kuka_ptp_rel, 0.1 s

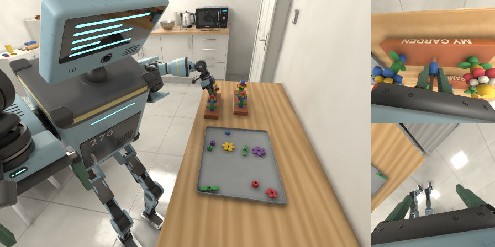R joints 11 139 39 108 137 -86 41, 420 -269 1145, 0 0 -100, 0 -100 0, 110. L joints 134 147 -99 110 -91 71 -25, 136 683 864, 42 9 -90, -22 97 -1, 21. Torso joints 379. Base. Camera 713 -247 1429, -54 61 -58, 77 64 -5

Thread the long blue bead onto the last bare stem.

R: PTP_REL {A1 -0.05, A2 -0.03, A3 -0.03, A4 0.02, A5 -0.04, A6 0.04, A7 -0.02}
L: PTP_REL {A1 -0.86, A2 -0.26, A3 -0.88, A4 -0.34, A5 0.42, A6 -1.47, A7 -0.26}
L: GRIP(20.9)
